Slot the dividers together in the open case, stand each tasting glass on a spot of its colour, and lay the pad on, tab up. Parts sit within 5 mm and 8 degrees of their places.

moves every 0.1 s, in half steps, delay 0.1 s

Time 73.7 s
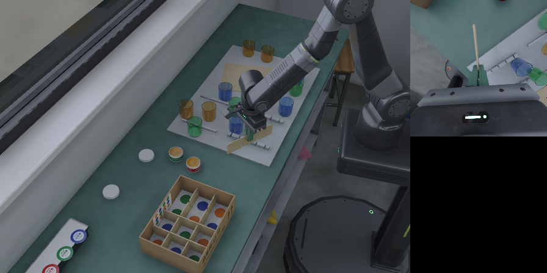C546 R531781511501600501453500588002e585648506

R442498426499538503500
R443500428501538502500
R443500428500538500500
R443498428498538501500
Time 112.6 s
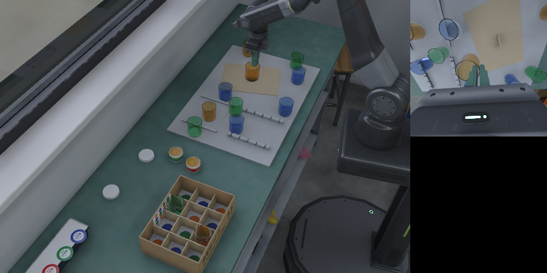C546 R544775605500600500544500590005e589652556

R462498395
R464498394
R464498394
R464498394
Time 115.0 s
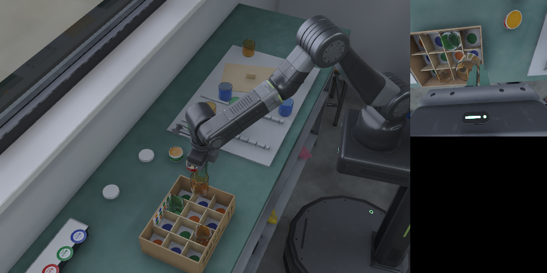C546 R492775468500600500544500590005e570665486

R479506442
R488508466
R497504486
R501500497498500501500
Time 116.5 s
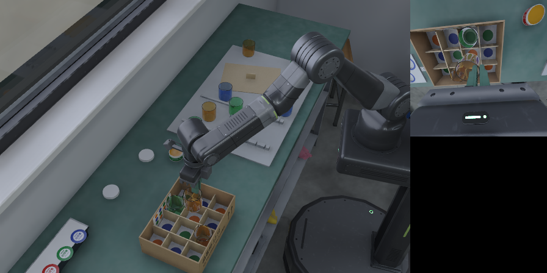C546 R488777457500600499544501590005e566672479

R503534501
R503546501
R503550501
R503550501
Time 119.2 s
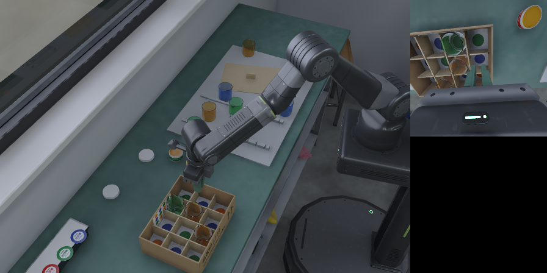C546 R491786469500600499544501590012e564673482

R524498607
R523498605501500502503
R523498605
R524498607
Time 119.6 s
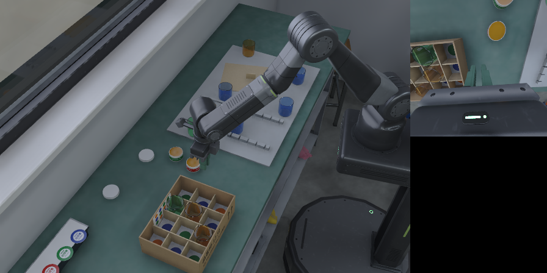C546 R495786492499600499544502590012e565666494

R524498607
R523498605
R523498605
R524498607502500499500
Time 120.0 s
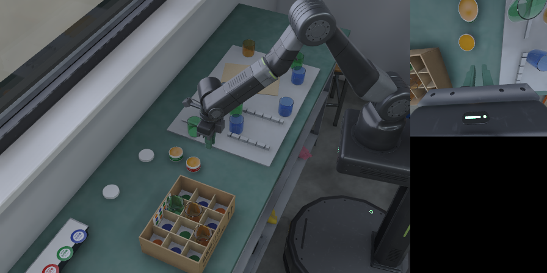C546 R500786514499600499544502590015e566662506

R524498607
R523498605
R521498606
R521498606
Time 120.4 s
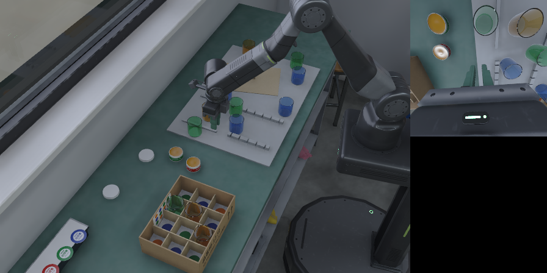C546 R505786538499600499544501590015e567661518

R523500605
R523498605
R523498605
R523498605502500499503
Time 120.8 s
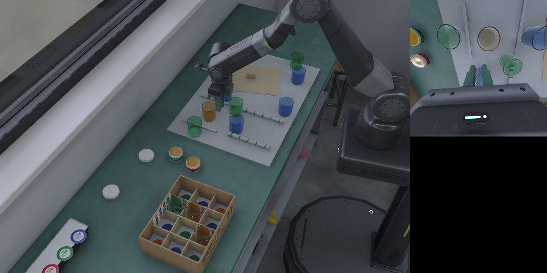C546 R510786561499600499544501590015e568661531

R523500605
R522500603
R522498603
R522498603
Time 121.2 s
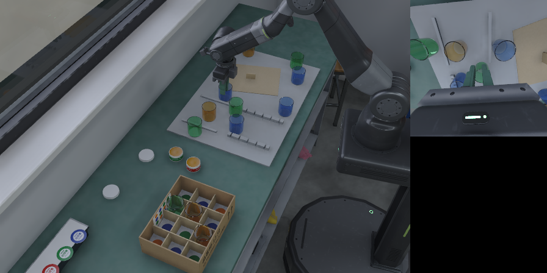C546 R514786584500600499544501590017e569663544

R522502597
R518506583
R512510556
R508512529
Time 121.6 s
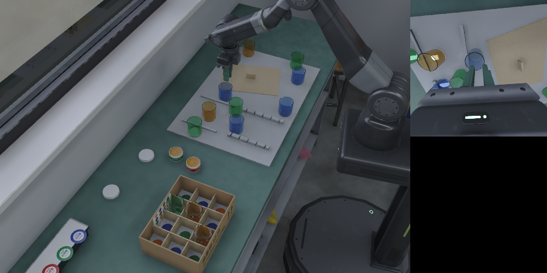C546 R518787604499600499544501590018e571667556

R504508511
hold
hold
hold
hold
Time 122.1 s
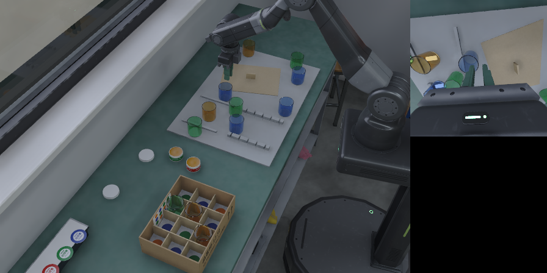C546 R519789606500600500544500590018e570669559

hold
R500500496
R500500494
hold
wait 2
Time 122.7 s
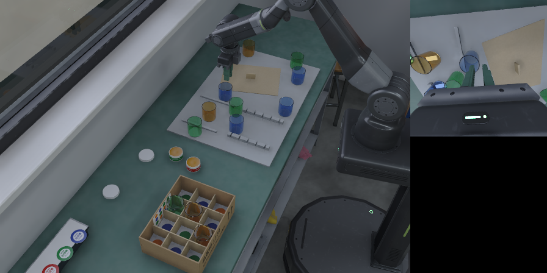C546 R519789606500600500544500590018e570669558

R501506497
R501516497
R501528497
R501536497
R501532497
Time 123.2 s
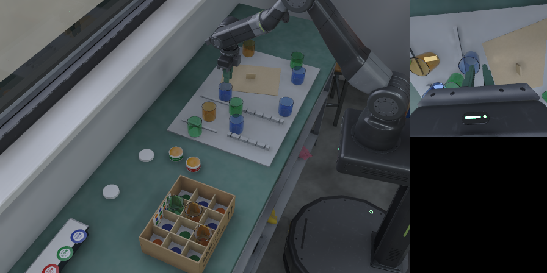C546 R519793605500600500544500590018e568671559

R502520499
R504508499
hold
hold
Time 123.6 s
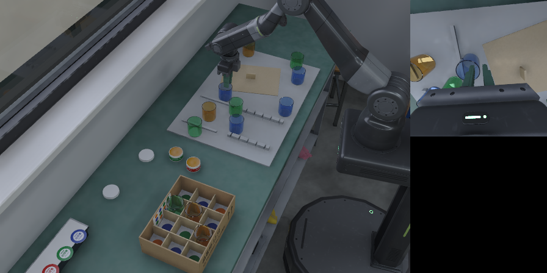C546 R519798605500600500544500590018e567673560

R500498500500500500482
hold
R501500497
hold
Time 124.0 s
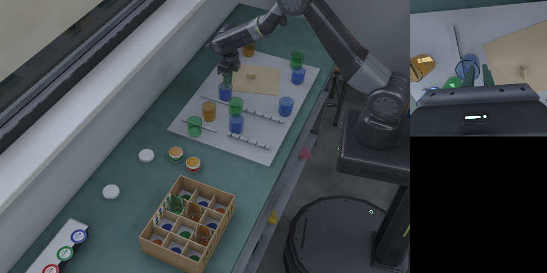C546 R519798605500600500544500590018e566674560

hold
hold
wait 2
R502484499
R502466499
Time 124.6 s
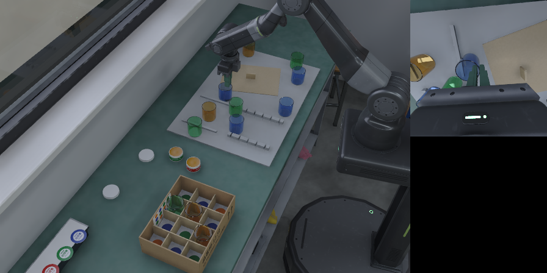C546 R519798605500600500544500590005e566674560

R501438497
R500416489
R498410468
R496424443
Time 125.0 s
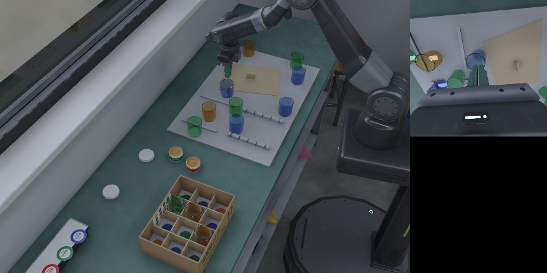C546 R519783604499600500544500590000e571667557

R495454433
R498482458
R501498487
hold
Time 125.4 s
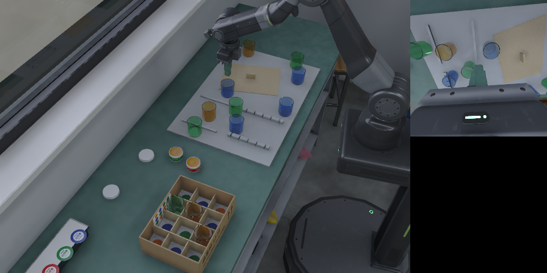C546 R518775593500600500544500590000e575659549

R503500501500500500510
R506504509500500500506
R506512521500500500510
R510524541
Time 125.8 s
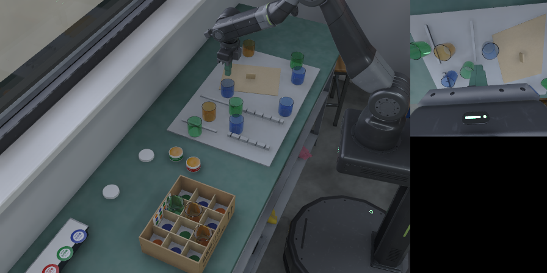C546 R518776595500600500544500590000e575660549

R512536556500500500517
R515542563
R514542557500500500516
R511534537
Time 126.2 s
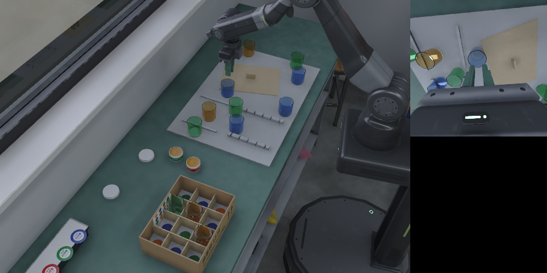C546 R521785607500600499544501590018e573665557

R505524517
R503510503
hold
R501498497
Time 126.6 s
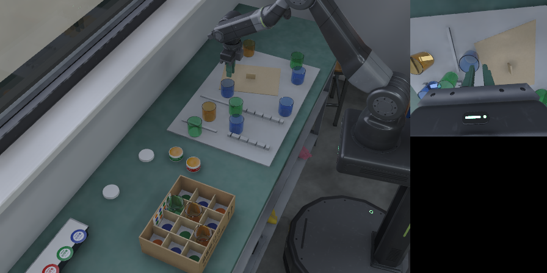C546 R522789611500600499544501590018e571670562

hold
R501500497
R501508497
R501516497
R499528498
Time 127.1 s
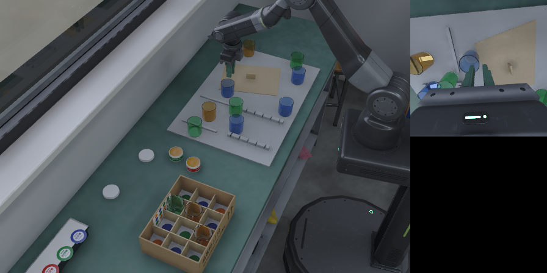C546 R522790611500600499544500590018e571670562

R502536499503500501500
R502532499
R501520497
hold
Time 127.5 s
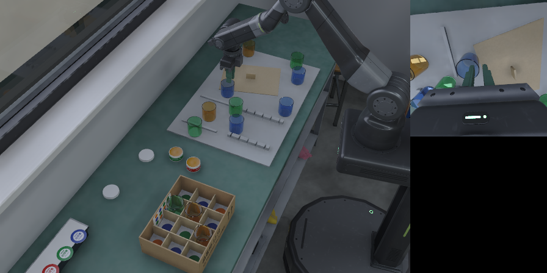C546 R522797611500600500544500590018e568674563

hold
R502498499500500500482
hold
hold
hold
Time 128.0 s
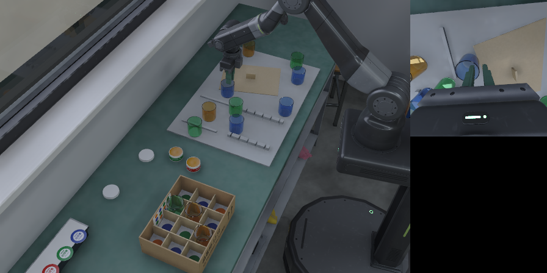C546 R521798611500600500544500590018e568674563

hold
hold
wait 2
R501486497
R501470497
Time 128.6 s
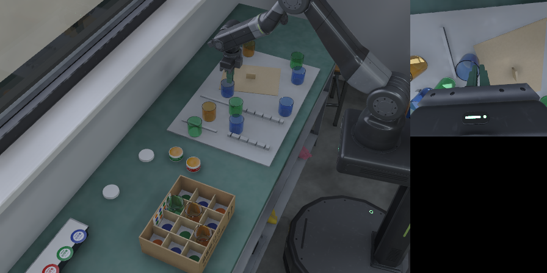C546 R521798611500600500544500590005e568674563

R500442496
R501418491
R500412472
R497420450
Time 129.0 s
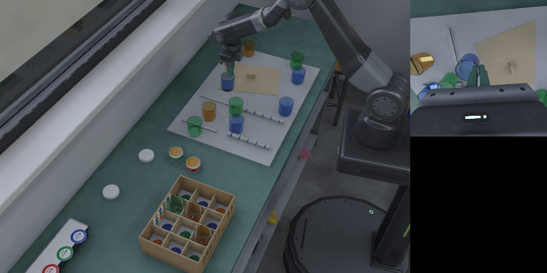C546 R521787610500600501544500590005e572668560

R493446423
R491472402
R489488392
R490494390
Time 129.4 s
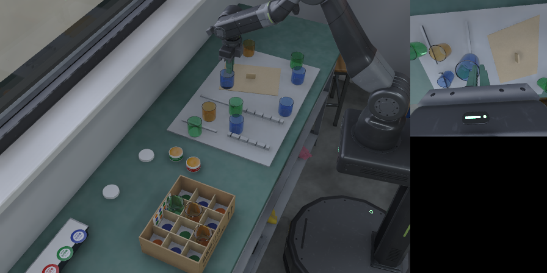C546 R520775595500600501544499590005e576659549

R490498390
R491500392498500501500
R491500392
R491498392
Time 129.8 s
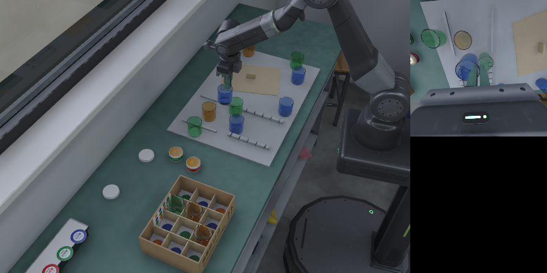C546 R517775571500600501544499590005e577654537

R488496390
R491498392
R491498392
R491498392
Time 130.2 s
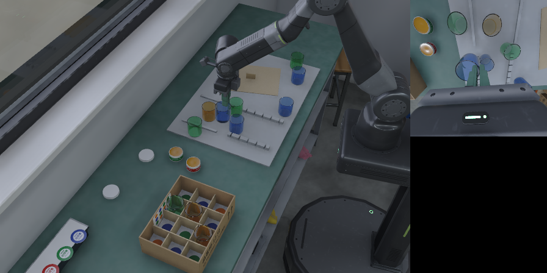C546 R514775548500600501544500590005e577652524

R489498392
R489498392
R491498392
R491498392
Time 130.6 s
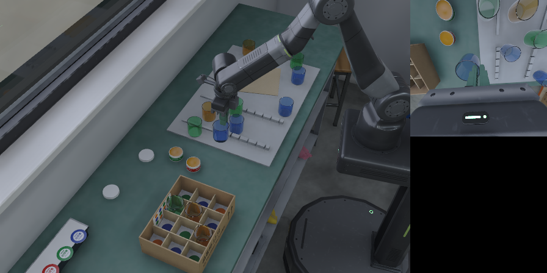C546 R511775524500600501544500590005e578652513

R491498393
R490498394
R490500394496500501500
R491500393
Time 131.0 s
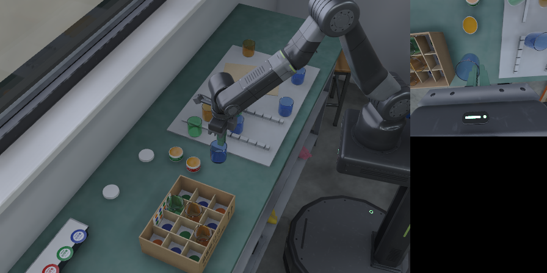C546 R508774500500600501544499590005e577654501

R491498393
R491496392
R490498394
R490498396
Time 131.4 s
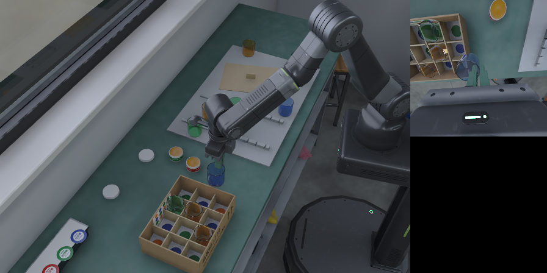C546 R506775476499600500544501590005e577657490

R493500402
R493502412
R495506439
R499508466
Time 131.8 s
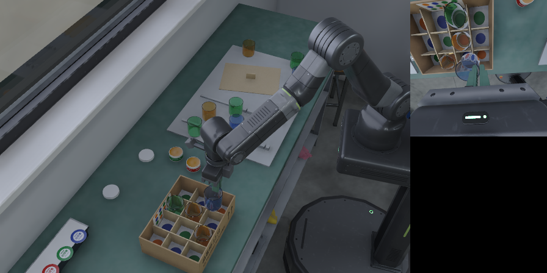C546 R503775455499600500544501590005e576663479

R501504487
hold
hold
hold
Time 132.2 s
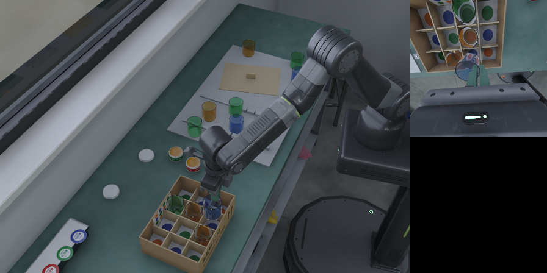C546 R503777450499600499544501590005e575665476

hold
hold
R502498506
hold
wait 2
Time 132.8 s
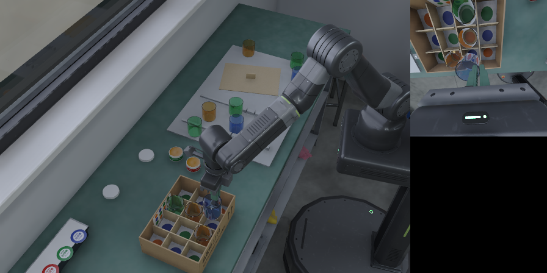C546 R503777451499600499544501590005e575665476

R504506500
R504518500
R503534501
R503546501
R503552501
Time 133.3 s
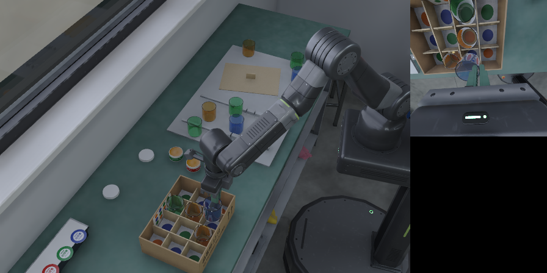C546 R503781450499600499544501590005e573667475

R503550501
R503542501
R503534501
R503526501
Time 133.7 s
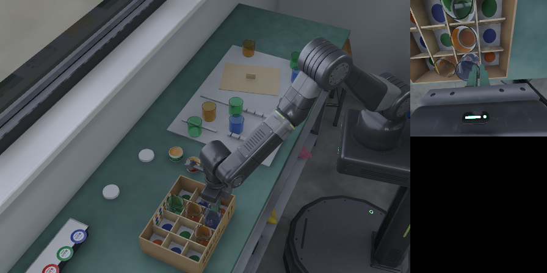C546 R503792450499600499544501590005e569672473

R501516502
R501506502
R503500501
hold
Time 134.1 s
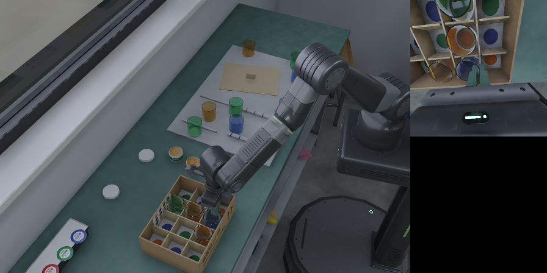C546 R503797450499600499544501590005e568675472

hold
R503498501500500500510
R503498501500500500507
hold
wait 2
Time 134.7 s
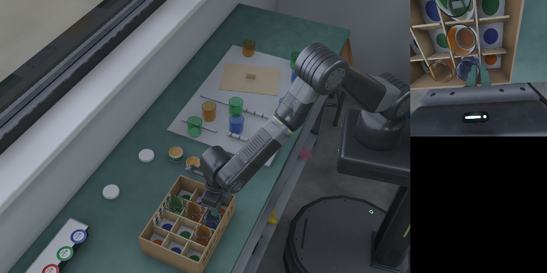C546 R503797450499600499544501590012e568675472

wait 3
R501484502
R501470504
R506454509498498501500
R512448519
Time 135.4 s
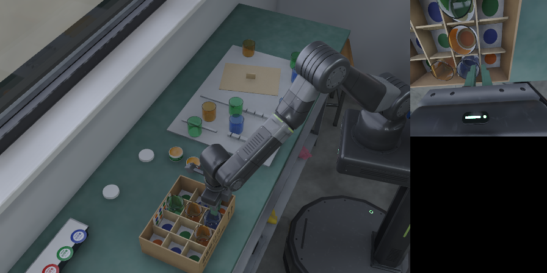C546 R503794451499600499544501590012e569673473

R524462542500496500500
R534484568502492499500
R542496587500490500500
R547498595500488500500
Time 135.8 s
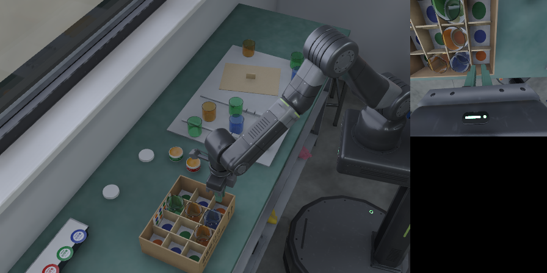C546 R507786459499600499541501591012e573665479

R549496601502488499500
R549498601502488499500
R551498600500490500500
R551498600500490500500
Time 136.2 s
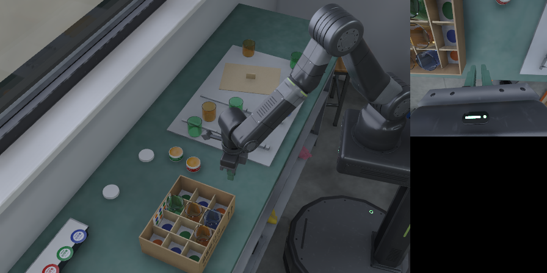C546 R517786480499600499533501595012e577657489

R549498601502488499500
R549498599502488499503
R549498599500488500500
R551498600500488500500
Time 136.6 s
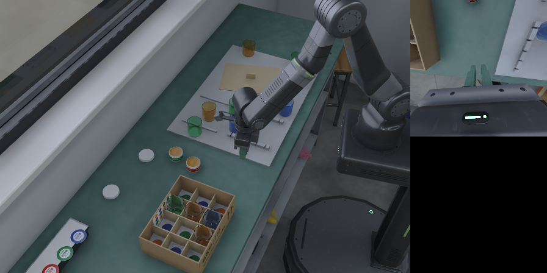C546 R528786502500600499524501597012e581651501

R549500601502490499500
R549500601502490499500
R549498601502488499500
R549498599503488501500
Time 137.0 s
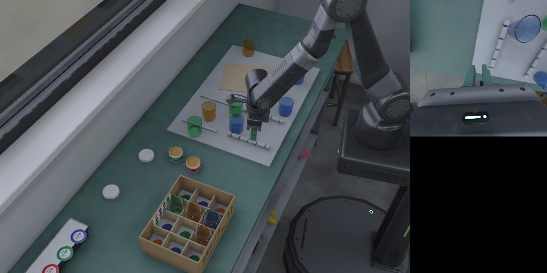C546 R539786524500600499516501599015e584648512

R550498598503488501500
R550498598500488500500
R549500601500490500500
R549500601502490499500
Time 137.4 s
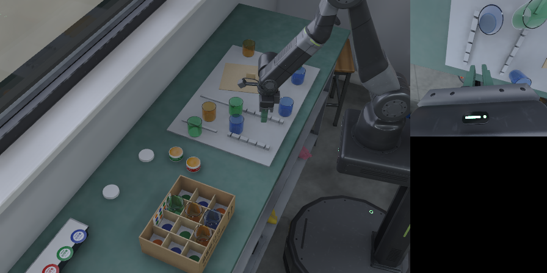C546 R549786545499600499507501600015e587646525

R549498599502488499500
R549498599502488499500
R549500599502488499500
R549500599502488499500
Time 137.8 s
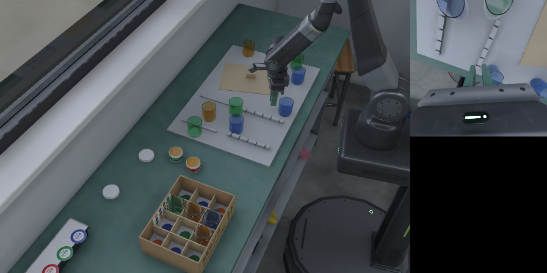C546 R560786567499600499498501600015e591645538

R547500600502490499500
R547500600502490499503
R547498600502488499500
R549498599502488499500
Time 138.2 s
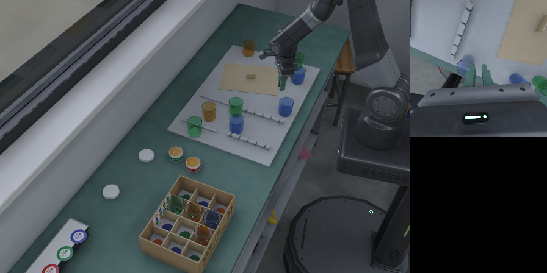C546 R571786589500600499490501599015e596647551

R549500599502488499500
R549500599502490499500
R547498600502490499500
R548498597502488499500
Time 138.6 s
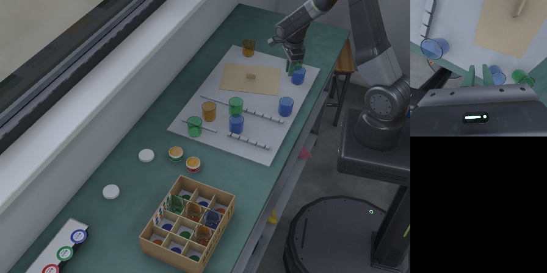C546 R581786610500600499481501598018e601650564

R548498597502488499500
R547498595502490499500
R544502588502490499500
R540504577502490499500
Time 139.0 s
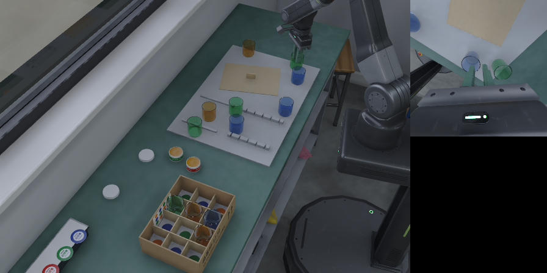C546 R592786632500600499473501596018e606655576

R528510553
R514514529500498500500
R506508509500498500500
hold
